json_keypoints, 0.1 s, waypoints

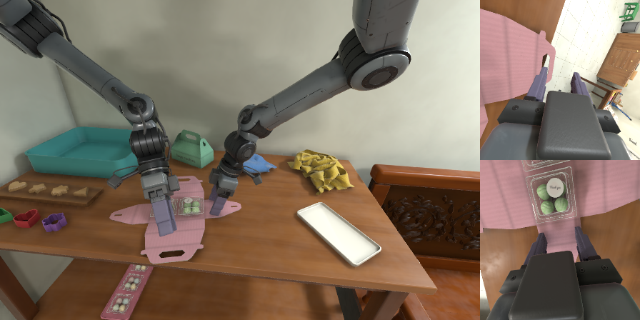R 326 -41 17, -11 33 -94, 95 31 0, 57. L 145 20 85, -53 -39 -75, -73 -24 64, 49. Base. Camera -198 -188 474, 87 12 -48, 16 -99 4
{"right": {"points": [339.1, -81.4, 129.7, 289.6, -53.3, 17.2, 363.2, -29.6, 17.3]}, "left": {"points": [209.5, 66.8, 175.2, 120.5, 11.6, 107.3, 170.4, 27.8, 63.3]}, "base": [0.0, 0.0, 0.000]}

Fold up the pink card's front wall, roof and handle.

{"right": {"points": [337.5, -80.8, 125.0, 288.2, -53.5, 12.2, 361.6, -29.4, 12.5]}, "left": {"points": [178.6, 45.9, 169.3, 83.7, -1.5, 89.6, 179.0, 29.8, 37.7]}}
